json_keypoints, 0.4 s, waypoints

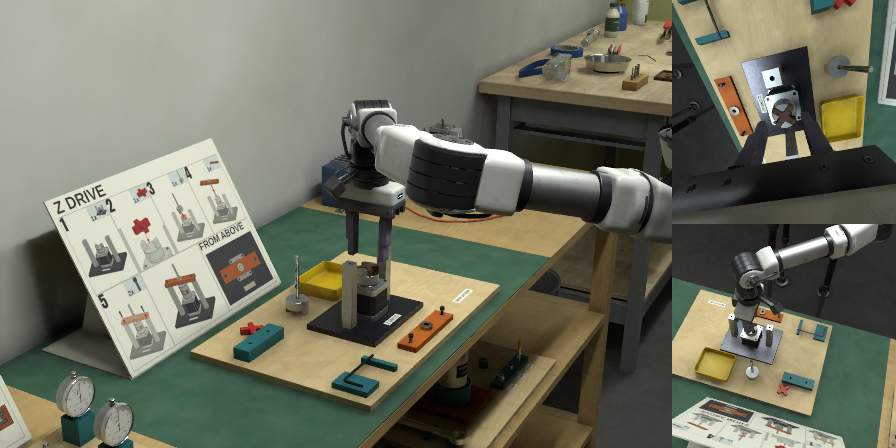R 763 -32 140, 1 -1 -100, 100 1 1, 46. Base. Camera 24 1317 761, 48 -81 -35, -86 -51 0
{"arm": {"points": [761.6, -31.3, 259.8, 729.7, -32.5, 139.4, 796.0, -31.8, 140.1]}, "base": [0.0, 0.0, 0.000]}

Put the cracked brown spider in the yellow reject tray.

{"arm": {"points": [763.5, -29.6, 234.1, 731.2, -30.6, 113.8, 797.6, -30.4, 114.3]}, "base": [-0.1, 0.0, 0.000]}
